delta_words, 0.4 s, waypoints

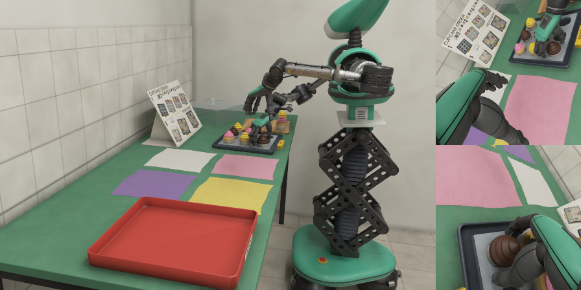R 217 545 1780, 0 100 0, -86 0 -51, 70, tips 15 3 124, 24 89 125, 7 89 125, -10 40 64, -21 39 58. L 180 352 1511, 0 100 -1, 52 -1 -85, 96, tips 15 12 123, 21 -106 124, 4 -106 125, -13 -107 122, -28 -104 102. Base. Camera 585, 1 30 95, 100 -2 0

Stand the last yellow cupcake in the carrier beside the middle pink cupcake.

R up 15 open 1t500500500i500501500m500501500r500500501l500500501 L right 0 B500500500
